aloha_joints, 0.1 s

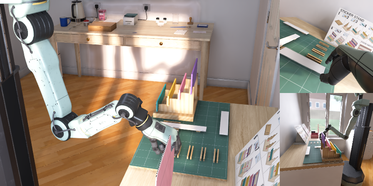R joints 25 10 116 21 -90 -6, 581 -122 49, 5 23 -97, 99 -15 1, 26, tips 19 25 148, 20 88 150, 8 52 89, -13 48 79. Torso joints 621. Base. Camera 594 -1201 793, -9 90 -42, 100 9 -2
[0.444, 0.166, 2.019, 0.363, -1.579, -0.101, 0.23, 0.019, 0.025, 0.148, 0.020, 0.088, 0.150, 0.008, 0.052, 0.089, -0.013, 0.048, 0.079, 0.621, 0.000, 0.000, 0.000]

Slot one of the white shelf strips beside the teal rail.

[0.447, 0.153, 1.983, 0.371, -1.544, -0.113, 0.22, 0.020, 0.025, 0.148, 0.020, 0.088, 0.150, 0.008, 0.052, 0.089, -0.013, 0.048, 0.079, 0.621, 0.000, 0.000, 0.000]
